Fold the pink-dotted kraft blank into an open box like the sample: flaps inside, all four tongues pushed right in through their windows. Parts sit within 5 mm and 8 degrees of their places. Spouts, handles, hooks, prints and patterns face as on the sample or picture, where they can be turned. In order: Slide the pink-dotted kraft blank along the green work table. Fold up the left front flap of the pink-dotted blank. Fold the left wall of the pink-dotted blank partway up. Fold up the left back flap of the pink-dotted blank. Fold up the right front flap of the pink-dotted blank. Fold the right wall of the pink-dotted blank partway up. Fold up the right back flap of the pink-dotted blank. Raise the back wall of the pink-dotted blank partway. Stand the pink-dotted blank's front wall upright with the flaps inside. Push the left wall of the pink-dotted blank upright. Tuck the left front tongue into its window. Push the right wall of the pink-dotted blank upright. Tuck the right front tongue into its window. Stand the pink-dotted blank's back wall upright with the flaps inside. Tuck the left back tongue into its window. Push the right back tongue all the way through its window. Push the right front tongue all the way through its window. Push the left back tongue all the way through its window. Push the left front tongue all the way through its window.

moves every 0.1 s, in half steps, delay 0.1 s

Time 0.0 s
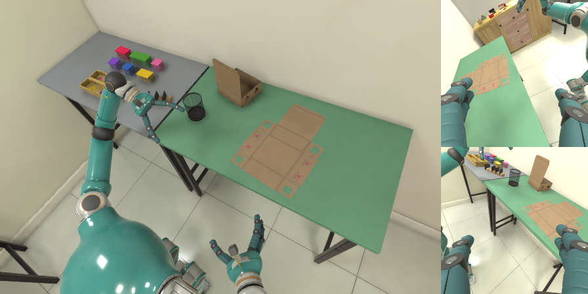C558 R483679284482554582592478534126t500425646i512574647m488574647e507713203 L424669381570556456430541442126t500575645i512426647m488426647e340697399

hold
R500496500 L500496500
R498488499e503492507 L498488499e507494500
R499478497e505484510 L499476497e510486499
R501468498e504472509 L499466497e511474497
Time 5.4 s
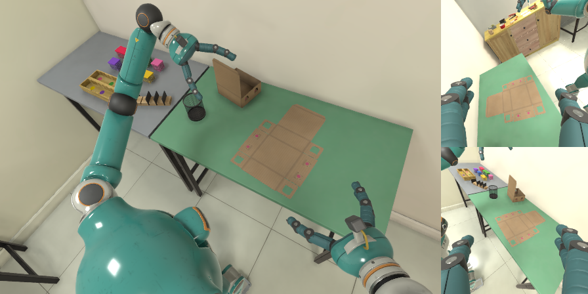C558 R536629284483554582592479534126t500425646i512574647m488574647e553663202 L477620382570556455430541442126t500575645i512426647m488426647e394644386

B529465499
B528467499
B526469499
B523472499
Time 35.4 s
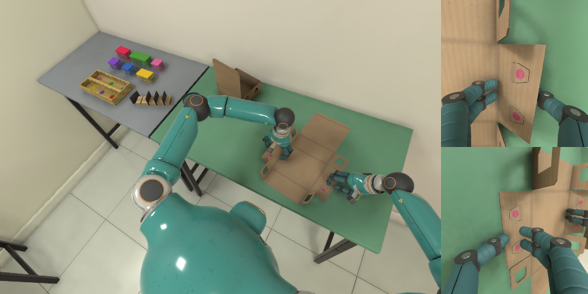C558 R575725334457583536437444553017t500482646i512516647m488516647e599662239 L526724376496600504423495563053t500536646i512466646m488466646e455654383

R485464513495500493500
R477456519494500492500t500504499
R468450528491500491500t500506499e495460538
R452454539489498491500t500508498e489460557
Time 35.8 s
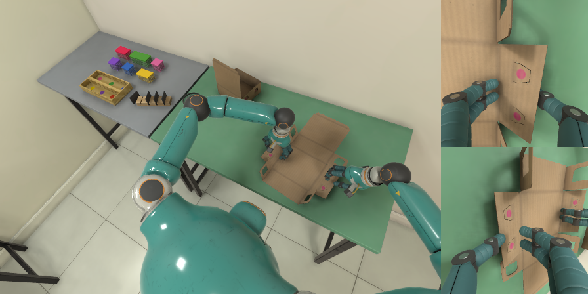C558 R572717336462587533434450556022t500477647i512516647m488516647e598657242 L526724377496600504423494563051t500536646i512467646m488467646e455654383

R432464556489498488500t500509498 Li500493502m500496502
R452484539t500509498 Li500491502m500494502
R509506489505500507500 Li500490502
R559514463512500516500 Lm500493502
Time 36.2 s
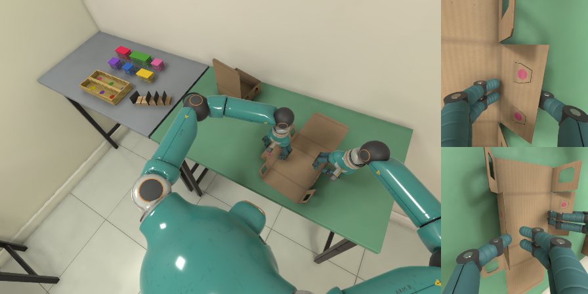C558 R563709344468590528430457558011t500488644i512516647m488516647e596650255 L525724377496600504423495563051t500536646i512468647m488468647e455654383

R581514476514500517500t500498501 Li500491501m500494501
R585510513512500513500t500497501 Li500490501m500493501
R583508541507500510500t500496501
R577512553505500507500 Li500489502m500492502
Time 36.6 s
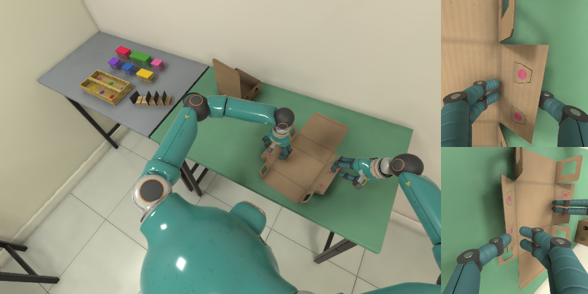C558 R580712342458583535436445554013t500486645i512516647m488516647e598656246 L525724377496600504423494563051t500536646i512468646m488468646e455654383

R568522554 Li500489502
R550544543 Li500489502m500492502
R526570526
R510570510 Li500488502
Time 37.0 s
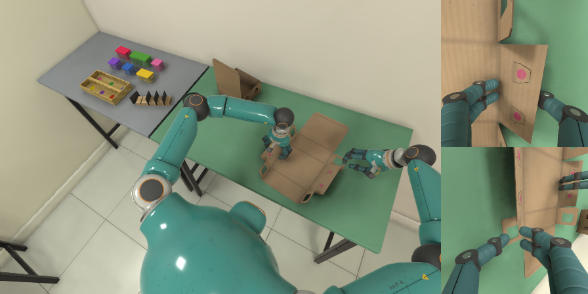C558 R592718352456582537437443552016t500483645i512516647m488516647e595662259 L525724377496600504423494563052t500536646i512467646m488467646e455654383

R504536502
R503508500 Lm500491502
Lm500491501
Rt500498501 Li500488501
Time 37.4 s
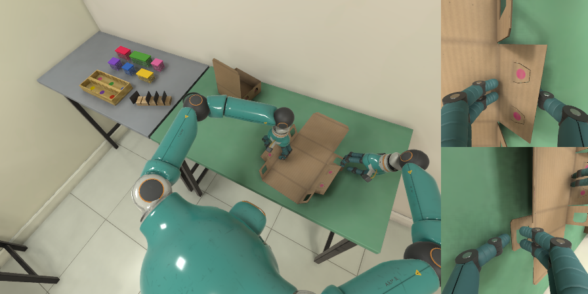C558 R592725352456582537437443552015t500484645i512516647m488516647e593666261 L525724377496600504423494563052t500536646i512466647m488466647e455654383

R493504507
R480504520
R475500523t500497501
R484488516499500498500
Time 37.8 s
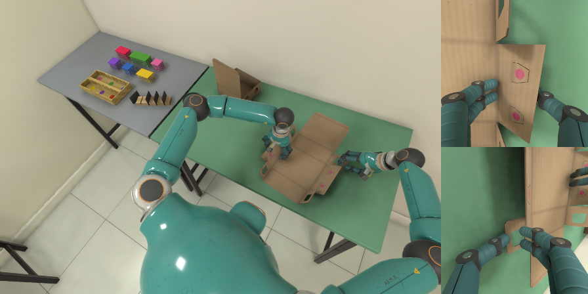C558 R590725354457582537437443553015t500484645i512516647m488516647e593666262 L525724377496600504423494563053t500536646i512465646m488465646e455654383

R487478512496500498500 Li500489502
R485466513494500495500
R477456519494500492500t500505499
R467452526491500491500t500507498
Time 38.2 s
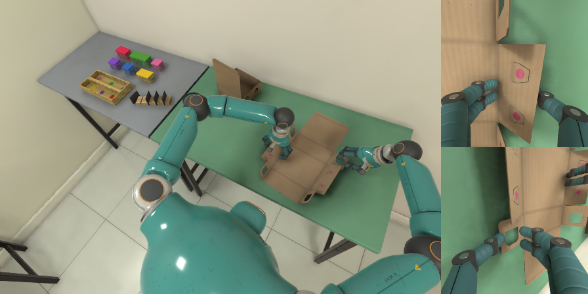C558 R588719356461585534435448555023t500476647i512516647m488516647e593663264 L525724377496600504423494563053t500536646i512466646m488465646e455654383

R449456542490498490500t500509498
R422468563490498490500t500510497 Lm500492502
R409502572490500493500t500509498
R420544567 Lm500493502
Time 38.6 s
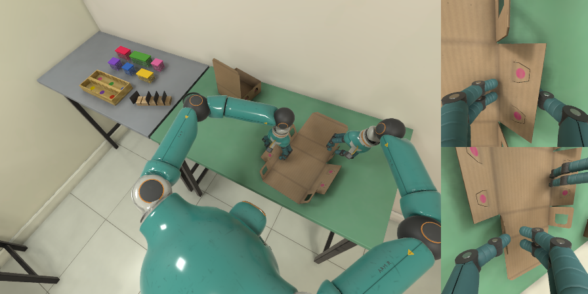C558 R577710366468591528430458558013t500487644i512516647m488516647e588654273 L525724377496600504423494563053t500536646i512466646m488465646e455654383

R458530537502500503500
R507482490510500510500t500497501
R546450467515502514500t500496501
R563454472514504517500 Li500490502m500495502
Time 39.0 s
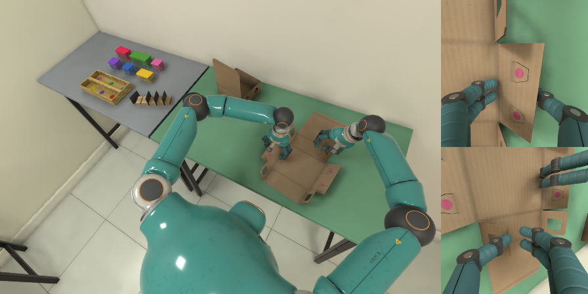C558 R571711369465589530432454557013t500486645i512516647m488516647e584656279 L525724377496600504423495564054t500536646i512465647m488464647e454654383

R562474490516506518500
R559488507517510520500
R548498515518512522500 Lm500495501
R531502520520512520500 Li500491501m500496501
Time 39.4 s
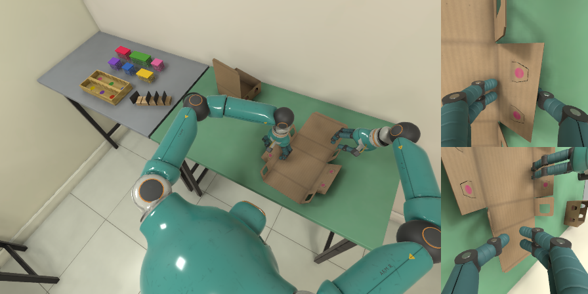C558 R584706368456579543443438555016t500483645i512516647m488516647e589658271 L525724377496600504423495564054t500536646i512465647m488464647e455654383

R514502517516510516500
R506502508
Li500491501m500496501
hold
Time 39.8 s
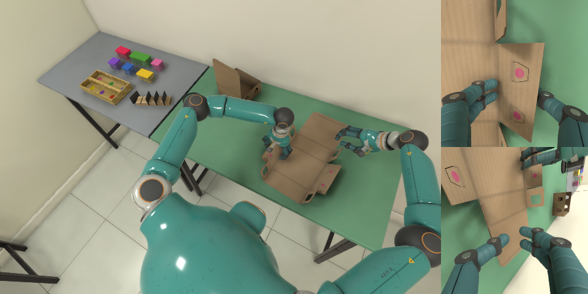C558 R586706371452570552452429551016t500483645i512516647m488516647e590663270 L525724377496600504423495564054t500536646i512465647m488465647e455654383

Lm500497501
R501502502
R502502503501500502500
R512506513513504511500 Li500492501
R523514525521506519500
R526530526515504514500 Lm500498501
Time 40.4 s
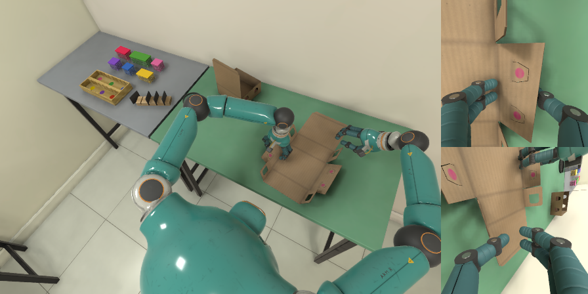C558 R587705372450567555455425549016t500483645i512516647m488516647e589665270 L525724377496600504423495564054t500536646i512465647m488465647e455654383

R518542522
R506540508
R493526493
R477494472501500502500
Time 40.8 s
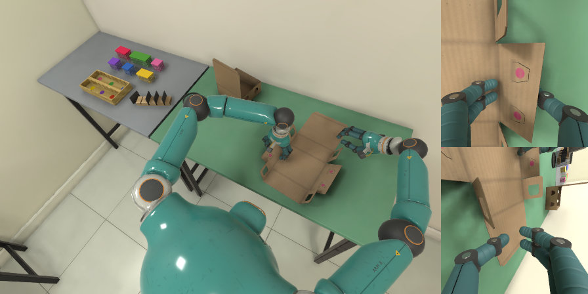C558 R590713376447560560460420545016t500483645i512516647m488516647e585671275 L525724377496600504423495564053t500536646i512465646m488465647e455654383

R463466455502498503500 Lm500498501
R450458447502494503500
R440466447501490502500
R434484449500486500500
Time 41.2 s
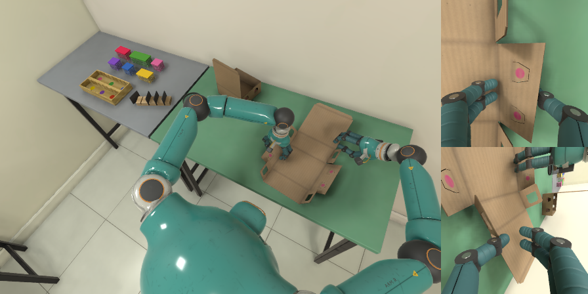C558 R583707367445558560461418542015t500484645i512516647m488516647e593670261 L525724377496600504423495564053t500536646i512465646m488465646e455654383

R431498451498482501500t500498501 Lm500499501
R446500448500482503500
R472492444501486502500t500498501 Li500492502
R477488437501490502500
